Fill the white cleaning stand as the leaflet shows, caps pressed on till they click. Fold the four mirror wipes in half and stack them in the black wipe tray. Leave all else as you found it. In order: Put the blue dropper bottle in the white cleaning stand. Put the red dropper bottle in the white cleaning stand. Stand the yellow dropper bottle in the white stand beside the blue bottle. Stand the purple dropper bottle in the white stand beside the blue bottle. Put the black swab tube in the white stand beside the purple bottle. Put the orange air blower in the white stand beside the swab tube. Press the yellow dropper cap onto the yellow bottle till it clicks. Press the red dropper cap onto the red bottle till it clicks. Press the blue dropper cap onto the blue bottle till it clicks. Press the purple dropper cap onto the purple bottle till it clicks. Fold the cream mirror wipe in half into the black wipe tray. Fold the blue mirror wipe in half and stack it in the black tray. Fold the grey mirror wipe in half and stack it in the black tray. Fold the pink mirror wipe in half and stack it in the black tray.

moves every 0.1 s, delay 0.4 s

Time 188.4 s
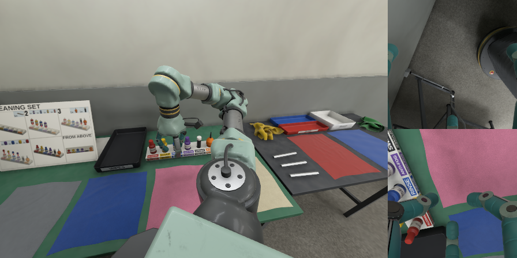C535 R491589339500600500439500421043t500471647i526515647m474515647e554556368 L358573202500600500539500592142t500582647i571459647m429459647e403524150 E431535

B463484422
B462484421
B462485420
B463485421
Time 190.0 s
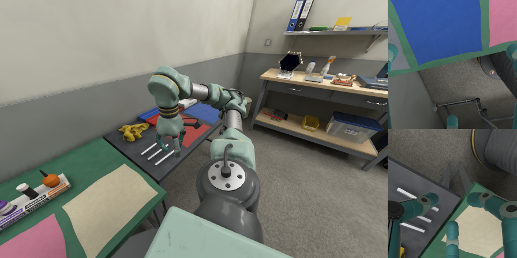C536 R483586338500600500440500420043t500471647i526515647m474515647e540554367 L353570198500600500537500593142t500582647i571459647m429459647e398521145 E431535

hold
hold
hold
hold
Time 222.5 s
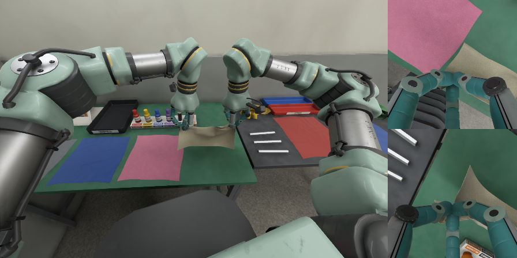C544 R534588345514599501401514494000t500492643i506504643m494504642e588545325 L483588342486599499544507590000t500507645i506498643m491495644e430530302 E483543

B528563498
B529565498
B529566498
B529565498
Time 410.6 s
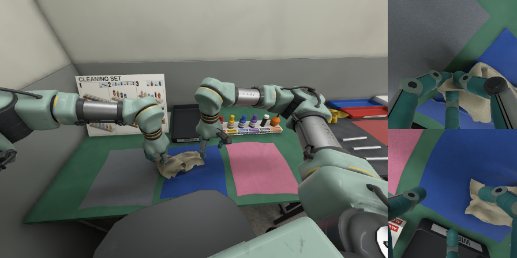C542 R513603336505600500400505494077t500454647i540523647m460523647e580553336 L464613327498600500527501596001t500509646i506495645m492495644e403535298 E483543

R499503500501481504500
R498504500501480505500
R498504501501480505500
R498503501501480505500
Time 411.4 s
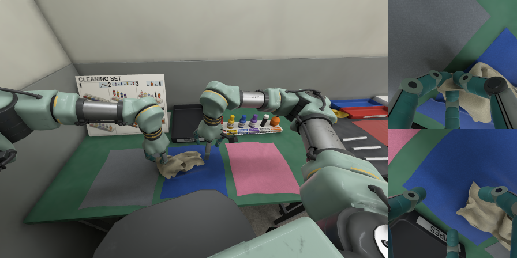C542 R512606337496600503409497458077t500454647i540523647m460523647e585555334 L464613327498600500527501596001t500509646i506495645m492495644e403535298 E483543

R498504501501480505500
R498503501501480505500
R498503501501481505500
R498503501501482504500
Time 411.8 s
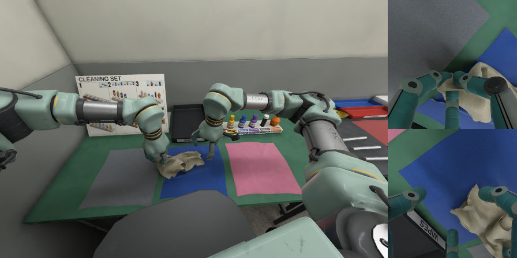C542 R511608338490599503423494437077t500454647i540523647m460523647e588556333 L463613327498600500527501596001t500509646i506495645m492495644e403535298 E483543

R498503500501485504500
R499502500501488503500
R499501500501492502500
hold
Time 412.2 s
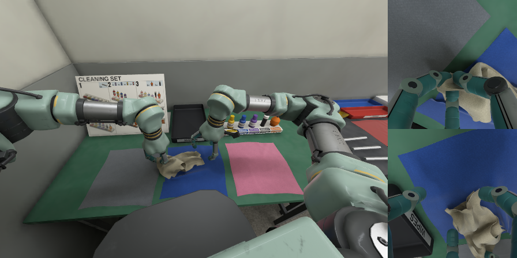C542 R511610339483599500441490420077t500454647i540523647m460523647e590558331 L464613327498600500527501596001t500509646i506495645m492495644e403535298 E483543

hold
hold
R500498498
hold
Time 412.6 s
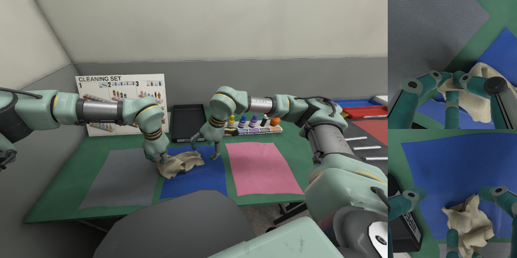C542 R510611339480598499453489412077t500454647i540523647m460523647e591558330 L464613327498600500527501596001t500509646i506495645m492495644e403535298 E483543

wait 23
R498499499500502499500t500505500i496497500m504497500
R497498500500505498500t500512500i490494500m510494500
R495498501500510497500t500512500i489494500m510494500 L499499499501501498500
R493498502500514496500t500511500i490494500m510494500 L498499499501501497500
R492498502499517495500t500507498i491495497m510494497 L498499498500501497500
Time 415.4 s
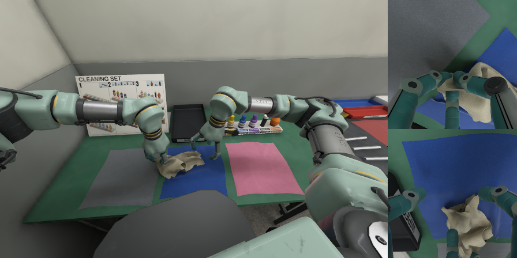C542 R510611339480598499453489413075t500455647i539523647m461523647e591558331 L464613327498600500527501596001t500509646i506495645m492495644e403535298 E483543

R491497502499518495500t500503500i497499500m503498500 L497499498500501497500
R491497502499519495500t500507498i491495497m508495497 L498499499500502496500
R491498502499520494500t500513496i484491494m515491494 L498499499501502496500
R490498502499520494500t500499501i501501501m498501501 L498499499501501496500
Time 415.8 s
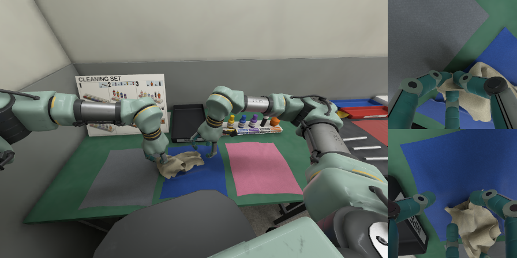C542 R508611340484599501440491421046t500469646i527515646m473516646e587558333 L463613327501600500528499596001t500509646i506495645m492495644e401536297 E483543

R490498502500520494500t500494502i507504503 L498499498501501496500
R491497502500520494500 L498499498500501496500
R491497502500520494500 L498499498500502497500
R491497502499520494500m499501500 L498499499500502497500
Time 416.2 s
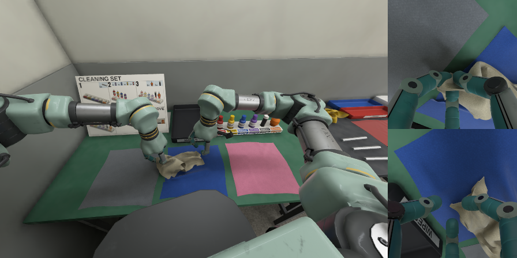C542 R506610341492600502422495438024t500478644i516510643m483509643e580557336 L463613327505600501530497595001t500509646i506495645m492495644e399537296 E483543

R491498502499520495500 L498499499500501497500
R491498503499520495500 L498499499500501496500
R491498503499519495500 L498499499501501496500
R492498502500517495500 L498499499501501497500
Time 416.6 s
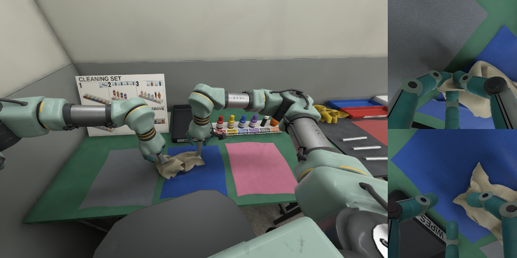C542 R503610343500600503409501459044t500470646i526515647m474515647e573556338 L462613327509600501532496595001t500509646i506495645m492495644e396539294 E483543

R493498501500515495500 L499499499501501497500
R495498501500512496500 L499499498500501498500
R496498501500509498500
R498498500500505499500
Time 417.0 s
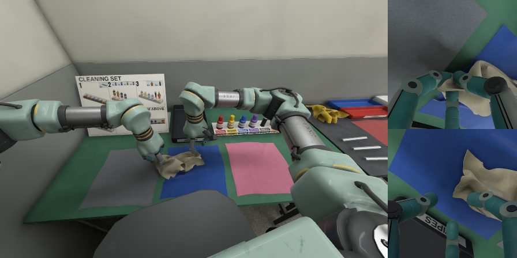C542 R500609344506600501402506481044t500470646i526515647m474515646e566555340 L462613327514599501533494594001t500509646i506495645m492495644e394540293 E483543

hold
hold
hold
R500499499
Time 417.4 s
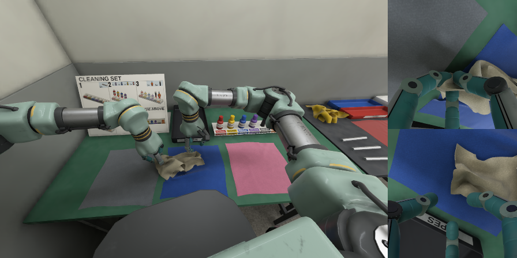C542 R499609344510600500401510493044t500470646i526515647m474515646e563555340 L462613327516599501533494594001t500509646i506495645m492495644e393541292 E483543

R501499499 L501499500
hold
R501500499
hold
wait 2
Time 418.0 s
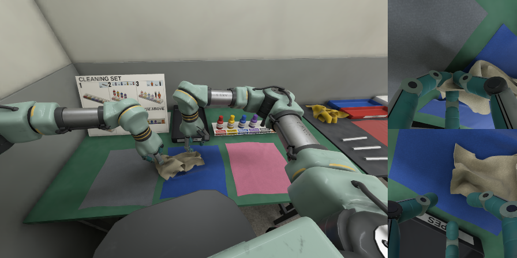C542 R499609344510600500401510494044t500470646i526515647m474515646e563555340 L462614327516599501533494594001t500509646i506495645m492495644e393541292 E483543

hold
hold
hold
hold
R500498499
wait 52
R500500499
R500502499
R500505499
R500507499
R500509499
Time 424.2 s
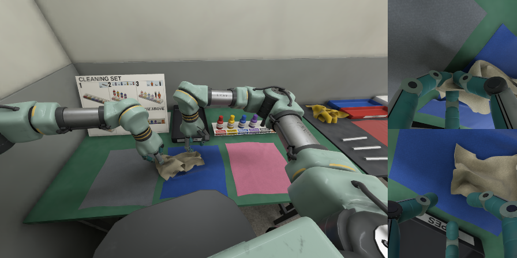C542 R499609344510600500401510494044t500470646i526515647m474515646e563555340 L462614327516599501533494594001t500509646i506495645m492495644e393541292 E483543

R500510499
R500510499
R500510499
R500510499
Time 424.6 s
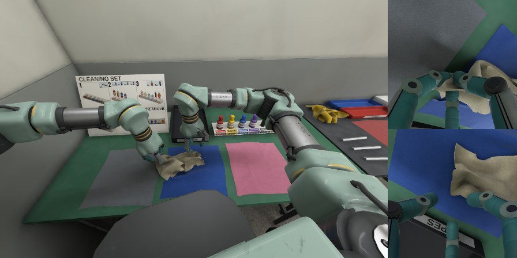C542 R499612344510600500401510494044t500470646i526515647m474515646e563557340 L462614327516599501533494594001t500509646i506495645m492495644e393541292 E483543

R500510499499500500500
R500509499
R500507499
R500505499
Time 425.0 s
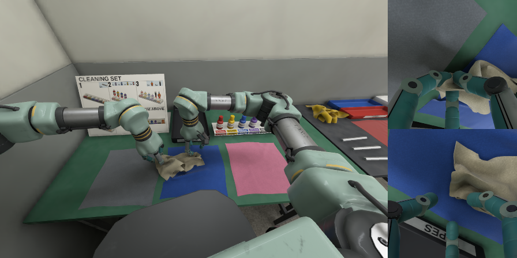C542 R499616344510600500401510494044t500470646i526515647m474515646e563560340 L462614327516599501533494594001t500509646i506495645m492495644e393541292 E483543

R500504499
hold
hold
hold
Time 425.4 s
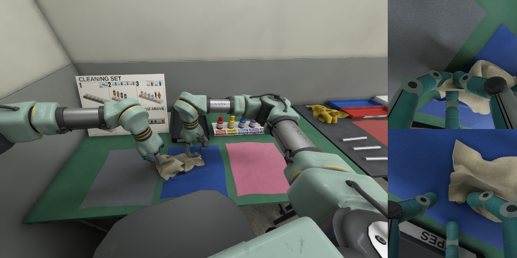C542 R499619344510599498401510493044t500470646i526515647m474515646e563562340 L462614327516599501533494594001t500509646i506495645m492495644e393541292 E483543

hold
hold
Ri501501500
hold
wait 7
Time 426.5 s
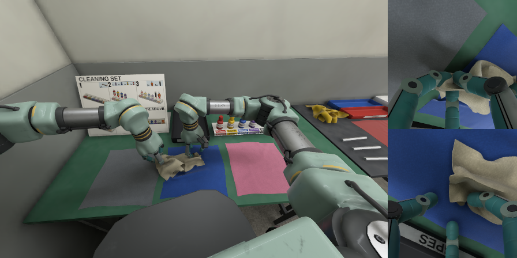C542 R499620345510599498401510493045t500470646i527515647m474515646e563562340 L462614327516599501533494594001t500509646i506495645m492495644e393541292 E483543

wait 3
Ri501501501
hold
hold
Ri500500501
R500499497t500509500i492495500m508496500
R499499496t500503499i496498498m504498499
R498500495t500511496i485491493m515491494
R498500496t500504500i496498500m504498500
R498499496t500502502i499500502
R498499496t500500502i501501503m499501503
R498499495t500502499i497498499m503498499
R498499495t500513494i484491492m516490491
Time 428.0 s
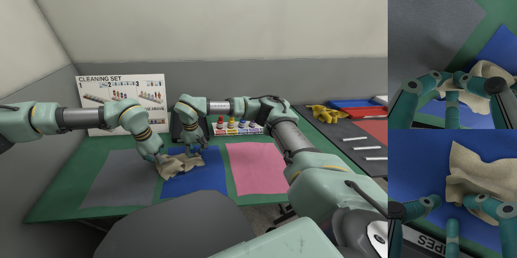C542 R498620344510599499401510493024t500479644i517510643m484510644e562563340 L462614327516599501533494594001t500509646i506495645m492495644e393541292 E483543

R499499496t500521489i476486484m525485483
Rt500516492i481489488m519489488
Rt500507497i491494495m508496496
Rt500503499i496497498m503499500
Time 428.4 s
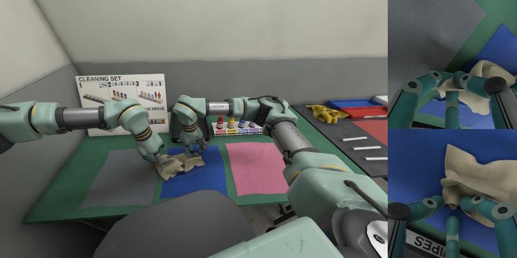C542 R498620342510599499401510493020t500481646i515509645m485509645e562563340 L462614327516599501533494594001t500509646i506495645m492495644e393541292 E483543

Rt500501501i499499500m500501502
Rt500499501i501500501m498503503
Rt500498502i501501502m497503503
Ri502501502m496503503
Rt500498502i502501502m496503502
Ri502501502m497502502
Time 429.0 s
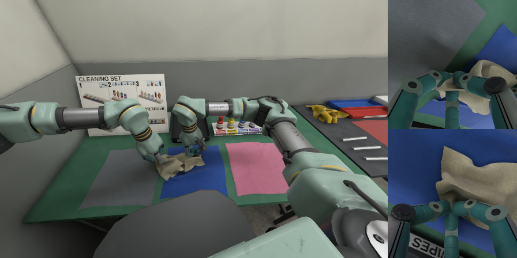C542 R497620342510599499401510493003t500488644i508505643m493503643e562563340 L462614327516599501533494594001t500509646i506495645m492495644e393541292 E483543

Rt500499501i502501502
Ri502501501
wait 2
Ri501501501m499501501
hold
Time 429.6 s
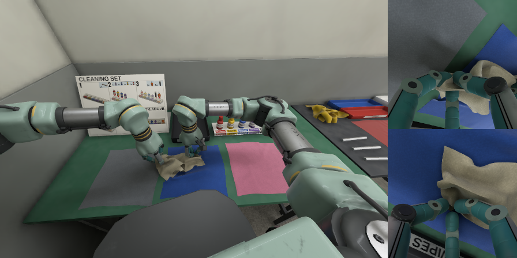C542 R497620342510599499401510493011t500486646i511507646m488507646e562563340 L462614327516599501533494594001t500509646i506495645m492495644e393541292 E483543

Ri501501501
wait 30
Lm511506494
hold
hold
hold
hold
hold
hold
hold
hold
hold
hold
hold
hold
hold
hold
hold
hold
hold
hold
hold
hold
hold
hold
hold
hold
hold
hold
hold
hold
R500497499t500497501i503502501m498501501
R500495499t500490501i510506501m491505501
R500493499t500483501i516509501m484509501
R500493499t500484500i516509500m484509500
hold
hold
hold
Rt500499500
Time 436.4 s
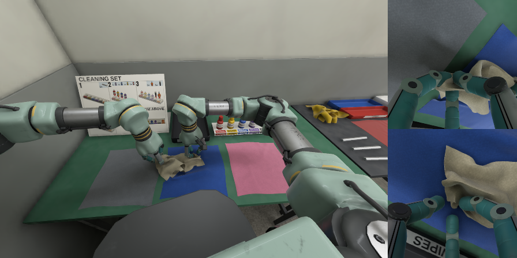C542 R497619342510599499401510493035t500473647i522513647m478513647e562562340 L462614327516599501533494594001t500509646i506495645m492495644e393541292 E483543

hold
hold
hold
hold
hold
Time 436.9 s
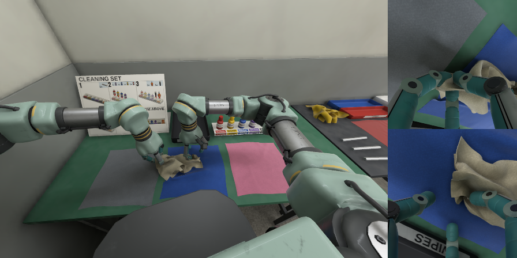C542 R497618342510599499401510493053t500466647i530517646m470517647e562562340 L462614327516599501533494594001t500509646i506495645m492495644e393541292 E483543

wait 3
R502495499 L500497499
R505491499501500501500 L501496499
R509486499501500502500 L502494499
R511482498501500504500 L503493499
R514479498500500504500 L503491500
R515478498500500505500 L504490500
R515480498500500504500 L504488500
R515482498501500505500 L505487500
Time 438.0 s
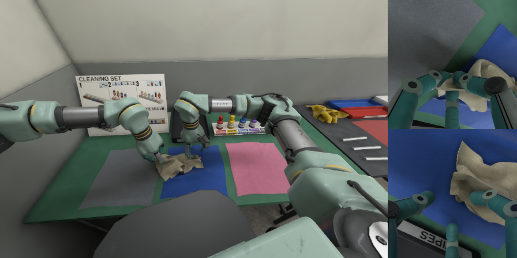C542 R500615342508600500401508494053t500466647i530517646m470517647e565560340 L463612327516599501533494594001t500509646i506495645m492495644e393540292 E483543

R514485498500500506500 L505485501501501499500
R515487498500500508500 L505484501
R515488497500500510500 L505482501501501500500
R515489497500500511500 L506480501501501500500
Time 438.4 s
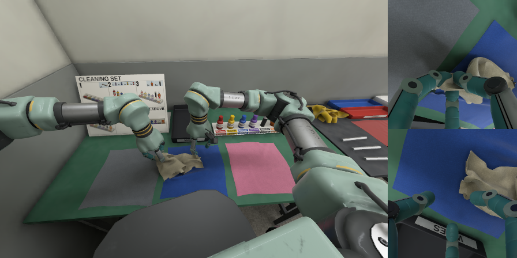C542 R505608341502600500400502493053t500466647i530517646m470517647e573557338 L464609327516599501533494594001t500509646i506495645m492495644e394538293 E483543

R514490497499500512500 L506478501501502500500
R514490496499500512500 L507476501501502500500
R514491496499500512500 L507475501
R514492496499500512500 L507473502501502500500
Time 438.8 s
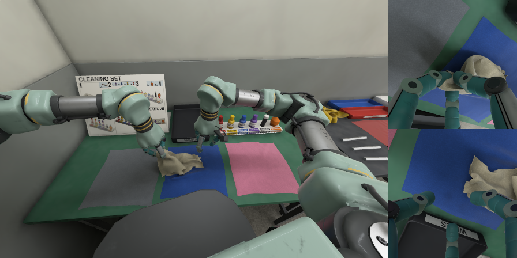C542 R510604341491600500401491493053t500466647i530517646m470517647e584558334 L466603328516599502534493594001t500509646i506495645m492495644e396534293 E483543

R513493496499500512500 L507473501
R513493495499500511500e527505481 L507472502501502500500
R512494495500500511500 L508472501
R512495496500500512500 L508472501501501500500
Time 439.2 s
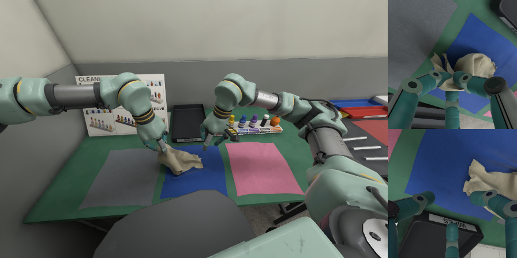C542 R514601340476597499403476494053t500466647i530517646m470517647e595562328 L468595329516599502537492593001t500509646i506495645m492495644e398529293 E483543

R512496496499500512500 L508473501501501500500
R513497497499500512500 L508474501501502500500
R512498497499500512500 L508475501501502500500
R512499497499500513500 L509476501502501500500
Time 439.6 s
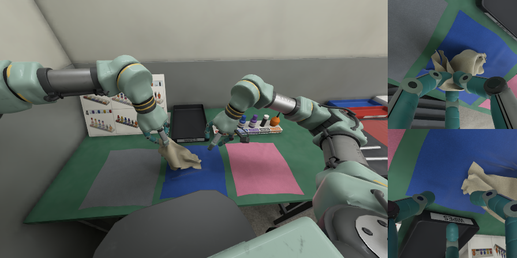C544 R520602337462593498408462493053t500466647i530517646m470517647e607567320 L473588327516599503537491592001t500509646i506495645m492495644e403526289 E483543

R511500497499500514500 L509476501502501499500
R512500497499500514500 L510476501
R511500497499500514500 L510477501501501499500
R511499497499500514500 L510477501501500499500
